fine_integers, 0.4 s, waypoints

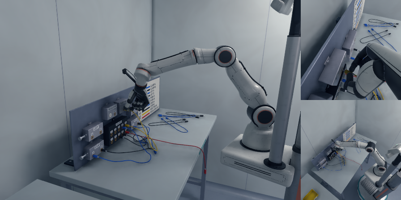R 723 306 1045, 34 39 -85, 26 -91 -31, 0, tips 27 52 154, 26 78 157, 9 64 89, -15 61 79, -31 60 72. Base. Camera -225 1230 1471, 62 -74 -26, -77 -64 1
72333,30558,104521,-27035,-2703,-5577,0,2662,5173,15435,2602,7770,15697,933,6438,8876,-1455,6141,7891,-3145,5979,7185,0,0,0

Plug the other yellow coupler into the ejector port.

72676,30613,104716,-27014,-2721,-5635,0,2762,5973,15035,2702,7070,15297,933,6438,8776,-1506,6206,7885,-3062,5940,7181,-12,18,0
